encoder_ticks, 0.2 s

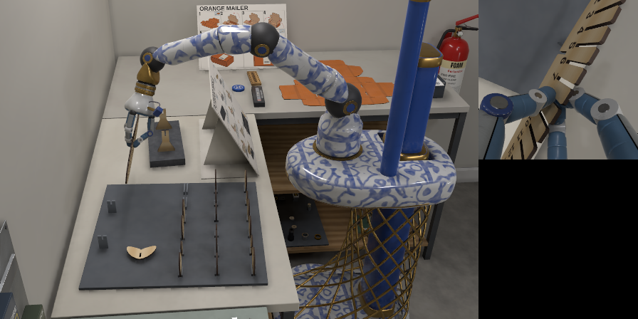R joints -11 45 -26 68 49 61 -31, 706 64 197, 30 37 -88, 94 2 33, 0, tips 0 -11 145, 4 2 146, -5 2 145. Torso joints 581. Base. Camera 518 1509 1030, -8 -84 -53, -100 9 1
1921,2565,1758,2822,2602,2743,1692,0,0,-11,145,4,2,146,-5,2,145,581,0,0,2048

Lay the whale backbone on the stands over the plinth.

1986,2567,1761,2809,2583,2807,1647,45,0,19,123,-32,-18,106,30,-17,108,581,0,0,2048
